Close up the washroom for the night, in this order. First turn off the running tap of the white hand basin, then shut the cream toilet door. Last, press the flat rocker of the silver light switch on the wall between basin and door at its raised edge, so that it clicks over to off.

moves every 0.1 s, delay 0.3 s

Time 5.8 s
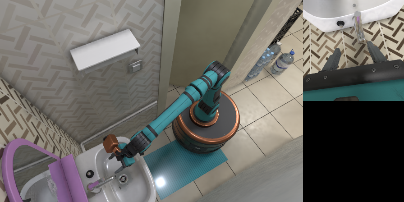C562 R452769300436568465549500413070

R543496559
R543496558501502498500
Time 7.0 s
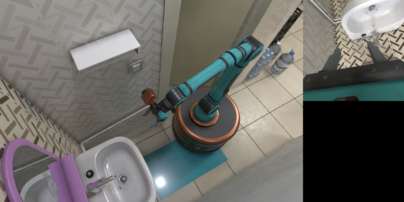C562 R495763361436570469543500410070

R543495559501506499500
R543495559501507498500
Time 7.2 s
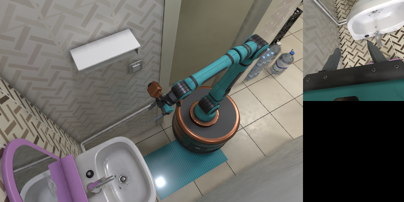C562 R502762371435570471541500409070

R543495559501508498500
R542495559502510499500
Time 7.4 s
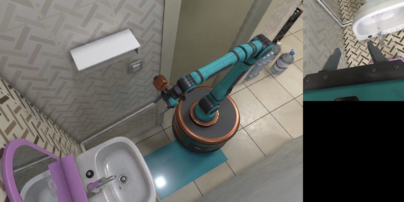C562 R510761381435570472538500408070

R543495559502511499500
R542495560501512499500
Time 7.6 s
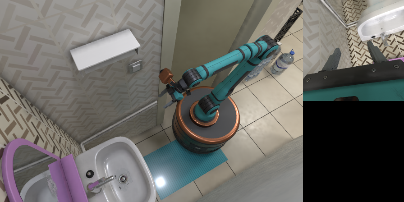C562 R517760391434571475535499406070

R543494560501514499500
R543495560501516499500
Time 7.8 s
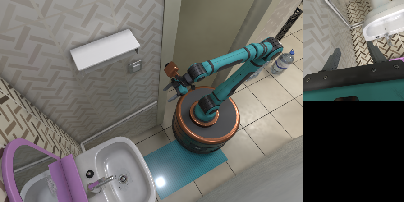C562 R524759401433571479530500405070

R542494560501518499500
R539495557501519499500
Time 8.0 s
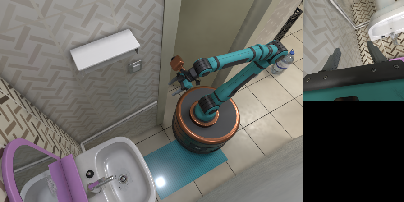C562 R531758411432572483523499403070

R536495553501520499500
R531497551501521499500
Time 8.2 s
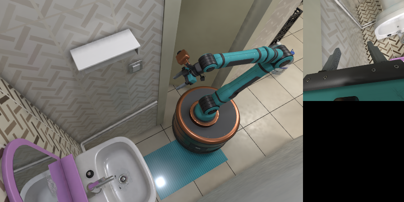C562 R539757422431572489515499401070

R526497551501523499500
R520498551501525499500
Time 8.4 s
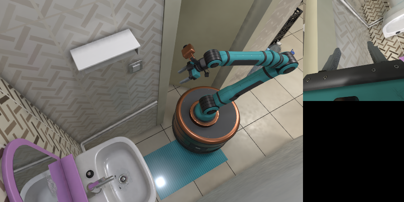C562 R545756432431572496504499400070

R514498550502527499500
R509499551502527499500
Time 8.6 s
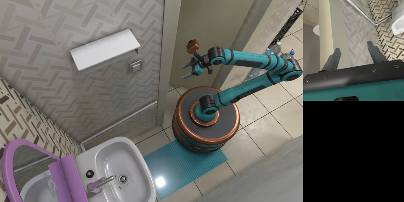C562 R551756441431572504493499400070

R504500552502527500500
R498501554502527500500
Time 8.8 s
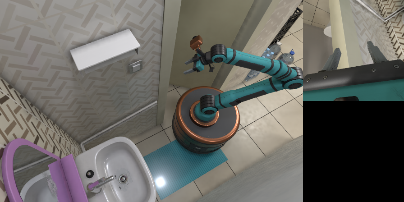C562 R554755449433573513479498402070

R493502556502527500500
R486503561502526500500
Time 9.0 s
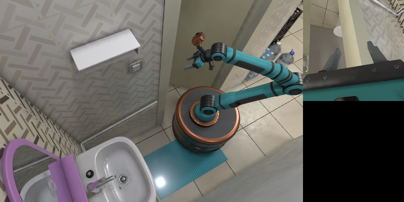C562 R556755458436573524465499406070

R481503566502526500500
R477504568502525500500
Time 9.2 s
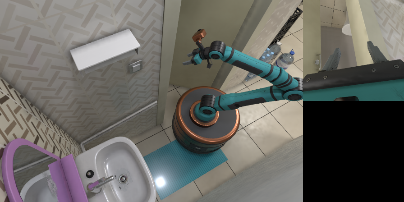C562 R556755467440572533451499413070

R475504569502524500500
R477504560502520501500
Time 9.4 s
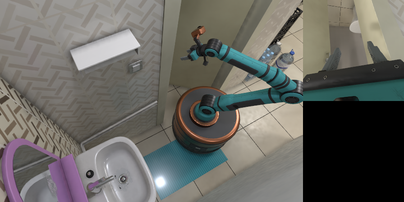C562 R554756477445572542439499421070

R482503546502515501500
R488501528502509500500
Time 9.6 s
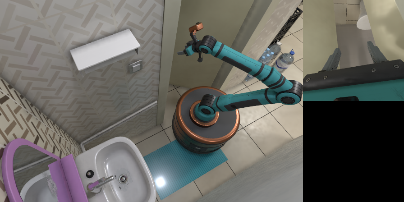C562 R550756489451572549429500430070

R494500514
hold
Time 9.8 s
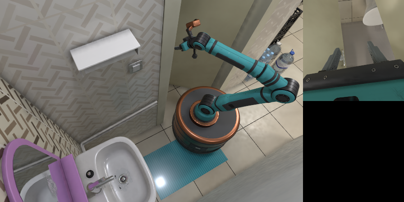C562 R547757499457572555421500438070

R498501500
hold
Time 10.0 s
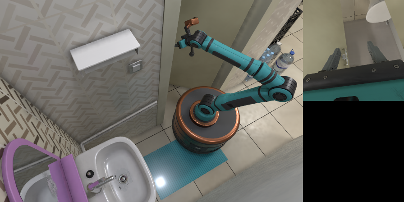C562 R545757504460571557418500442070

hold
hold
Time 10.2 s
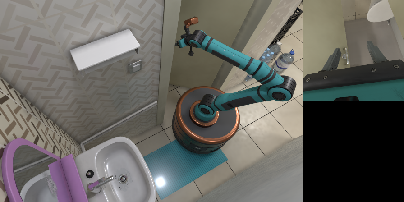C562 R545757505460571558418500443070

hold
R498500497
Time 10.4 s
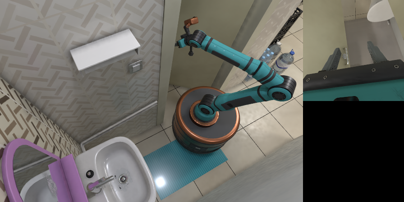C562 R545757505460571558418501443070

R498499497
hold
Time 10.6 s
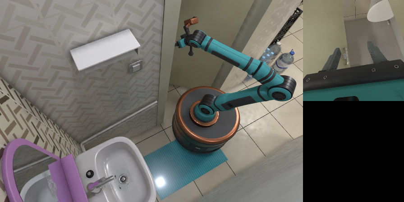C562 R545757505460571558418501443070

hold
hold
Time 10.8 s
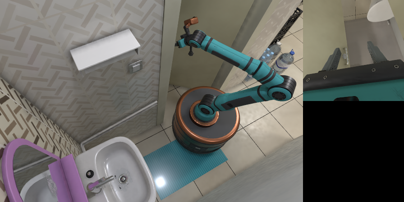C562 R545757505460571558418501443070

R497501505500502500500
R494502514501504501500
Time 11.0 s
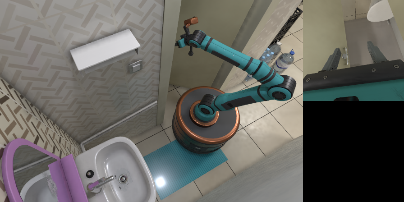C562 R544757505460571558418501443070

R488503530501507501500
R484504543501510501500
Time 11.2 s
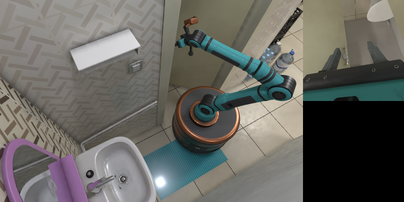C562 R544757505460571558418501443070

R480504554501513500500
R479505560501514500500
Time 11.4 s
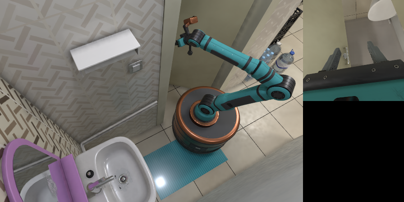C562 R544757508461571559416500445070

R479505562502515500500
R479505562502515501500
